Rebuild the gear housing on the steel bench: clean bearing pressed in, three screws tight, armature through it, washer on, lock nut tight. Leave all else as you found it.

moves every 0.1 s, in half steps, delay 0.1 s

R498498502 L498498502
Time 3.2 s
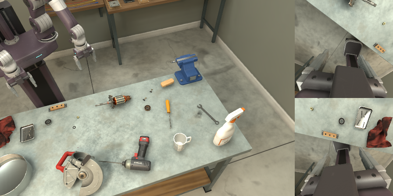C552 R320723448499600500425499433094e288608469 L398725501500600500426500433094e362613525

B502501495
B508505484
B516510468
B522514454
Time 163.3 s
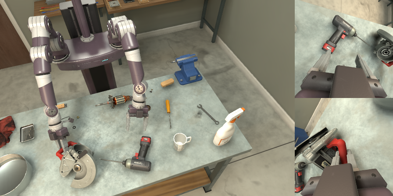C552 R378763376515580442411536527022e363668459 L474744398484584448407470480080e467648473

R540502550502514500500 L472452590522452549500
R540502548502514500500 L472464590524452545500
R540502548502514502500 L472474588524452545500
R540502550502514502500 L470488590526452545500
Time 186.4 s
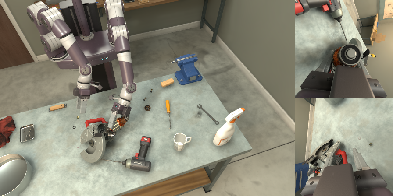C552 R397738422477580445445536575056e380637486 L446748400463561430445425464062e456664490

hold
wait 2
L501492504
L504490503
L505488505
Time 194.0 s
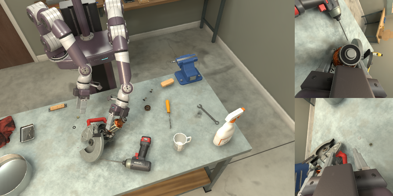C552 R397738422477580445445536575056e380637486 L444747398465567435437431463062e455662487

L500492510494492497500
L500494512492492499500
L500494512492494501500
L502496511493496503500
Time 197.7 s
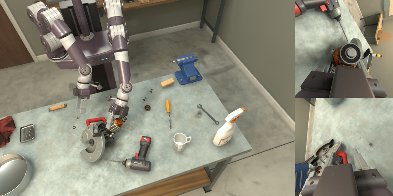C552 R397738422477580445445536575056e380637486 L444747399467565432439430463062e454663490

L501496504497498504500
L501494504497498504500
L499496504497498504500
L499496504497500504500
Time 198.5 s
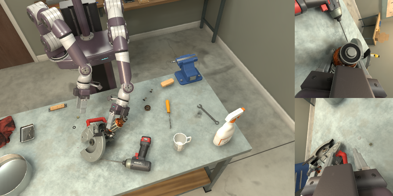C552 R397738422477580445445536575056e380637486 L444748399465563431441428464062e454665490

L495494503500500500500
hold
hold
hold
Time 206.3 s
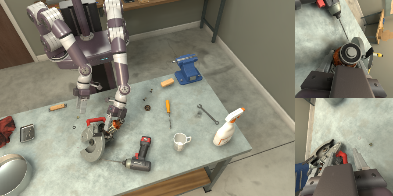C552 R397738422477580445445536575056e380637486 L441750398466566433438431463062e453665488

hold
L499494508496498501500
hold
L501498506497498504500
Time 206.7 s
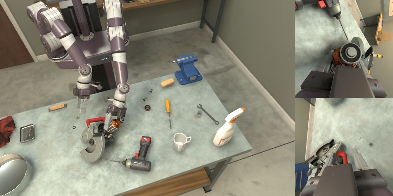C552 R397738422477580445445536575056e380637486 L441750399468565431438431463062e452666490

L499496504
hold
L499498504499500504500
L501498504499500506500
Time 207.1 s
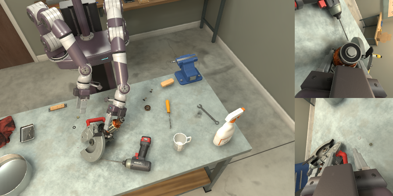C552 R397738422477580445445536575056e380637486 L441750399468564431439430463062e452666491

L501496504
L500492500500502500500
L498492500500502498500
hold
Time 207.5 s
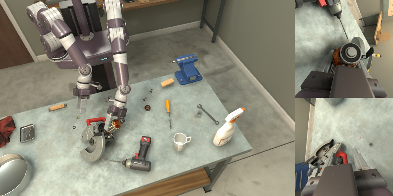C552 R397738422477580445445536575056e380637486 L441751399466565431439429463062e453667490

hold
L500494502
L498494502500500500500
hold
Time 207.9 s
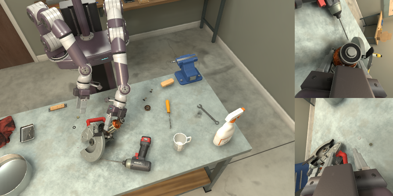C552 R397738422477580445445536575056e380637486 L440750398467565432439430463062e452667490

L495498503
L491500503
L491500503
L499494504
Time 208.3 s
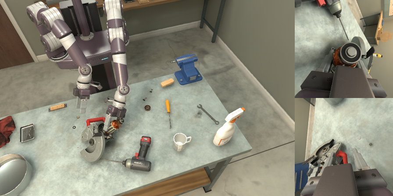C552 R397738422477580445445536575056e380637486 L440751398467565432439430463062e452667489

hold
hold
hold
hold
hold
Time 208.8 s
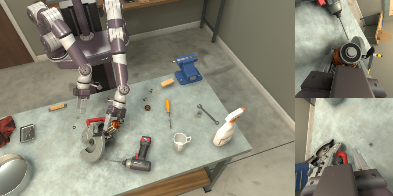C552 R397738422477580445445536575056e380637486 L440751398467565432439430463062e452667489

L501490504
L503488505498502500500
L501486504490508498500
L502488502484514499500e510512500
L500490502488510500500e509508496
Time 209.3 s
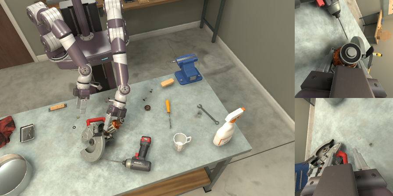C552 R397738422477580445445536575056e380637486 L440750399464562430437429469062e453668490

Le503502494
L499492504498500500500
hold
hold
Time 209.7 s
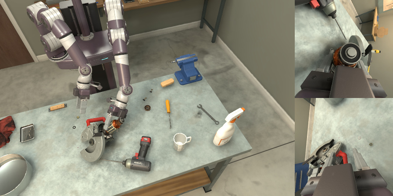C552 R397738422477580445445536575056e380637486 L440750398462560430436428473062e453668490

hold
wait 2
L498494502
L495496503
L493498503
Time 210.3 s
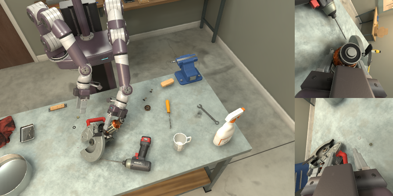C552 R397738422477580445445536575056e380637486 L440751398462560430436428473062e453669490

L491498503
L491500503
L499494504
hold
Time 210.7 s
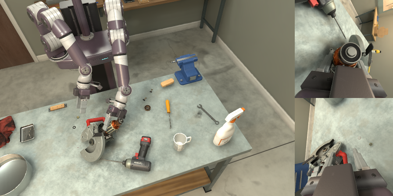C552 R397738422477580445445536575056e380637486 L439751398463560429435429474062e453669490

hold
hold
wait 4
L499494504500500500500
L495496503
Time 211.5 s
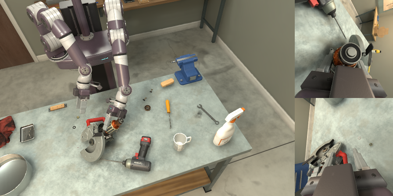C552 R397738422477580445445536575056e380637486 L439751398462560430435428473062e453669490

L493500503
L499494504
hold
hold
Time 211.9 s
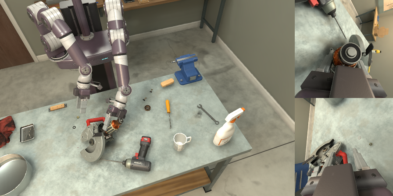C552 R397738422477580445445536575056e380637486 L439751398462560430435429473062e453669490

hold
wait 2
L501492504
hold
hold
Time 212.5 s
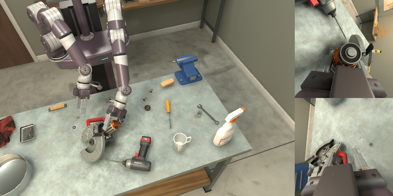C552 R397738422477580445445536575056e380637486 L439751398462560430435429473062e453669490

hold
hold
L501494504498500502500
hold
L500496502500500502500
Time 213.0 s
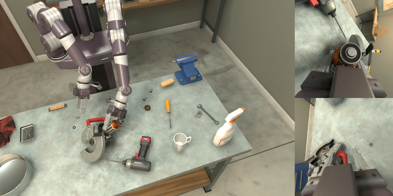C552 R397738422477580445445536575056e380637486 L439751398462560430436428474062e453669490

L498498502
L496496501500502500500
L496496501500502498500
L496494501500500498500
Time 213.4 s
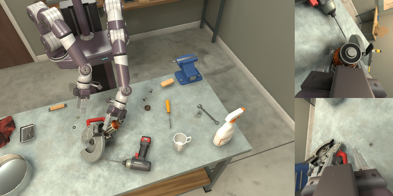C552 R397738422477580445445536575056e380637486 L439751398462561430435429474062e453669489

hold
L497494504498498498500
L501492506496498499500
L499492504
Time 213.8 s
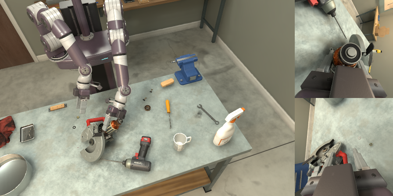C552 R397738422477580445445536575056e380637486 L438751398463561430435429473062e452669490

L499494506498498502500
L501496504499500504500
L500496502
hold
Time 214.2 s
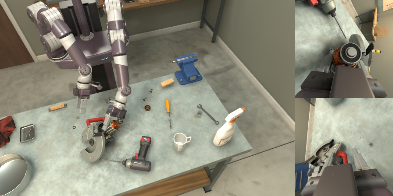C552 R397738422477580445445536575056e380637486 L438752398462560430435428474062e453670490

L496496501500500500500
hold
hold
hold
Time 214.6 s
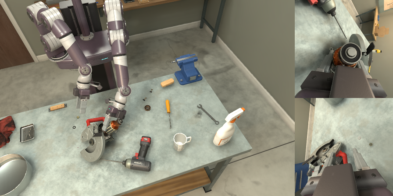C552 R397738422477580445445536575056e380637486 L438752398462561430435429473062e452670489

hold
L499494504
hold
L495496503500500500500e499498494
L493498503e497498491
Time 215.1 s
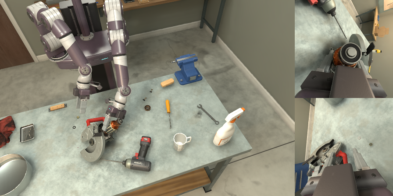C552 R397738422477580445445536575056e380637486 L438752398462560430435429473062e452670490

L491500503e497502491
L491500503e497504495
L491500503e497506495
L499494504
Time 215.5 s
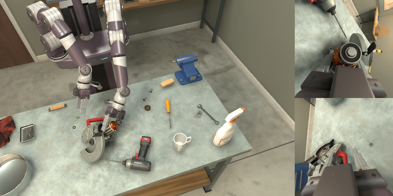C552 R397738422477580445445536575056e380637486 L437753398463561430435429473062e452670488

hold
hold
hold
hold
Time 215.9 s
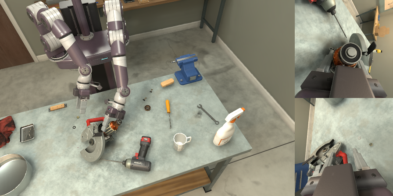C552 R397738422477580445445536575056e380637486 L437753398462561430435429473062e452669488

hold
L499494504502498502500
L499496504503496505500
L501498504506494509500
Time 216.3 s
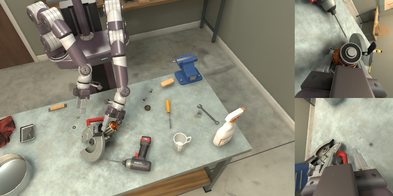C552 R397738422477580445445536575056e380637486 L437753398463561430435429472062e452669488

L501502504510492514500
L499504504511488518500
L497508504513486521500
L498510502515486521500
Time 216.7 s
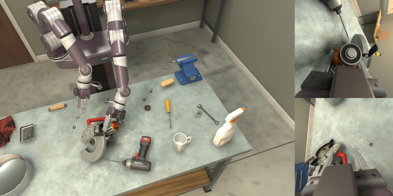C552 R397738422477580445445536575056e380637486 L438754399463563432443427463062e452668487

L497512504516486521500
L495512503517488519500
L495512503517488519500
L495512503517488519500
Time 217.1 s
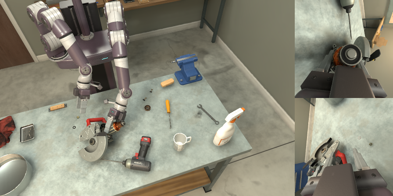C552 R397738422477580445445536575056e380637486 L439756399461566436458425449062e454667483

L498512502515488519500
L498508500515488521500
L499508504515488521500
L499508504515490519500
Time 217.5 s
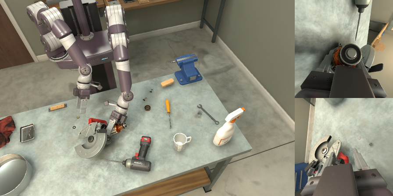C552 R397738422477580445445536575056e380637486 L439760399456568441474427436062e456668479

L498508502515490519500
L496510501515490521500
L496510501513490521500
L495514503512492523500
